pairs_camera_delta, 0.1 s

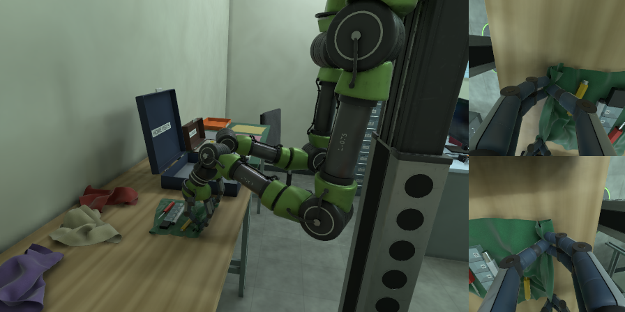R -76 165 1084, 9 96 27, 98 -4 -19, 0, tips 0 -5 146, 12 4 148, -12 4 147. L -105 214 929, 9 95 30, -98 4 19, 0, tips 0 7 146, 12 -5 146, -12 -5 147. Base. Camera 1356, 5 -95 -31

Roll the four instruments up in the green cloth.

R: position x=+7 y=+10 z=+2 thumb thumb_x=+0 thumb_y=+31 thumb_z=-21 index index_x=+0 index_y=-26 index_z=-15 middle middle_x=+0 middle_y=-24 middle_z=-14 | L: position x=+7 y=+11 z=+2 grip=+1 thumb thumb_x=+0 thumb_y=-31 thumb_z=-20 index index_x=+0 index_y=+23 index_z=-14 middle middle_x=+0 middle_y=+26 middle_z=-15 | base forward=+0 left=+0 turn_left=+0.0
